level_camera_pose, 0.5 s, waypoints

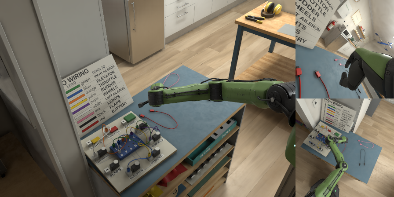R 19 946 1088, 23 91 36, -12 -34 93, 7, tips 17 31 107, 18 63 108, 6 43 74, -10 40 66. Base. Camera 1941, -3 66 75, 100 4 0
R505736522523591536488466593007t500500500i500500500m500500500r500500500 B500500500

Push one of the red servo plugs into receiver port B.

R498760526512599505526492596008
